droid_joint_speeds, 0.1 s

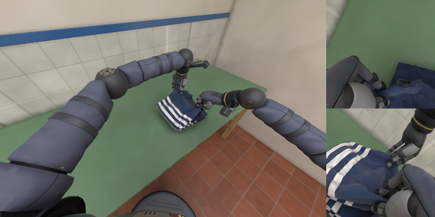R joints 56 53 -52 116 -113 54 -169, 539 -128 126, 19 20 -96, 68 68 28, 1, tips 16 38 126, 22 53 127, 4 54 127, -13 48 122, -28 49 109. L joints 94 -1 -92 49 76 -78 55, 667 -33 125, -25 -1 -97, -96 -7 25, 1, tips 14 -34 125, 20 -51 126, 1 -50 127, -13 -48 122, -28 -49 110. Torso joints 608. Head 7 46. Camera 130 10 521, 69 8 -72, 12 -99 0

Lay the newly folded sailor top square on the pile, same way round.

[0.01, 0.02, 0.01, -0.09, 0.10, -0.03, -0.12, 1.00, 0.000, 0.000, 0.000, 0.000, 0.000, 0.000, 0.000, 0.000, 0.000, 0.000, 0.000, 0.000, 0.000, 0.000, 0.000, -0.01, -0.17, 0.04, -0.34, 0.04, -0.01, -0.18, 1.00, 0.000, 0.000, 0.000, 0.000, 0.000, 0.000, 0.000, 0.000, 0.000, 0.000, 0.000, 0.000, 0.000, 0.000, 0.000, 0.000, 0.00, 0.00]
